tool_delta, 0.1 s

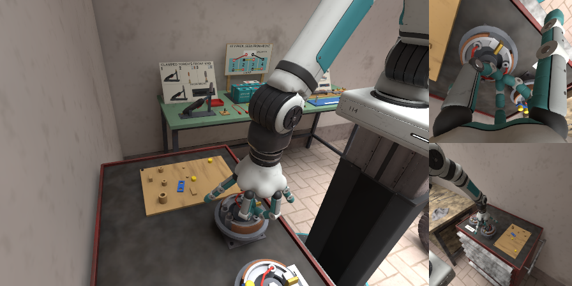R 105 394 354, -1 100 2, 5 2 -100, 1, tips 0 -7 132, 100 -33 140, 6 7 133, -6 7 133, -100 -32 140. Base. Camera 476, 3 52 85, 100 -5 0

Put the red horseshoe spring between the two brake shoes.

R499500505504498498499t500505495i501500500m496496496r505494494l499500500 B500500500
